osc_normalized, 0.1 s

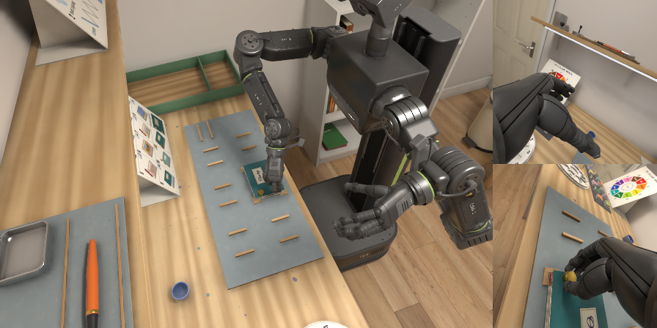R 405 120 45, 0 -1 -100, 48 88 -1, 12, tips 12 27 104, 21 50 106, 5 52 106, -8 35 48, -18 34 43. L 397 454 410, 72 -56 -41, -64 -76 -8, 81, tips 13 10 103, 18 -89 104, 3 -90 105, -11 -90 102, -24 -88 86. Base. Camera 637 735 946, -14 -63 -76, -95 30 -7

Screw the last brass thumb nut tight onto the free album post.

[0.000, 0.000, 0.000, -0.002, 0.002, -0.295, 1.00, 0.000, 0.000, 0.000, 0.000, 0.000, 0.000, 0.000, 0.000, 0.000, 0.000, 0.000, 0.000, 0.000, 0.000, 0.000, 0.000, 0.000, 0.000, 0.000, 0.000, 0.000, -1.00, 0.000, 0.000, 0.000, 0.000, 0.000, 0.000, 0.000, 0.000, 0.000, 0.000, 0.000, 0.000, 0.000, 0.000, 0.000, 0.000, 0.000, 0.000]
